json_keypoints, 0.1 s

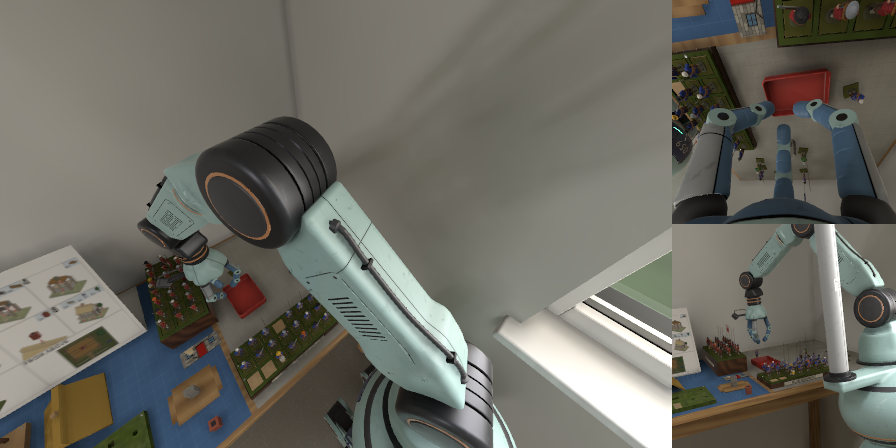R 470 191 128, -5 -6 -100, 80 -61 0, 26, tips 0 -21 146, 18 11 146, -18 10 146. Base. Head -41 46. Camera 34 157 698, 53 -46 -72, -65 -76 0
{"arm": {"points": [475.1, 197.2, 248.1, 451.4, 204.4, 128.5, 487.8, 176.7, 128.4], "thumb": [0.0, -21.1, 146.2], "index": [17.6, 10.5, 145.9], "middle": [-18.4, 10.2, 146.3]}, "base": [0.0, 0.0, 0.000], "head": [-0.713, 0.801]}

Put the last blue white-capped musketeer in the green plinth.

{"arm": {"points": [535.7, 180.9, 244.1, 517.6, 191.5, 123.7, 544.9, 154.3, 125.2], "thumb": [0.0, -21.0, 146.2], "index": [17.7, 10.7, 145.9], "middle": [-18.8, 10.8, 146.3]}, "base": [-0.1, 0.1, 0.000]}
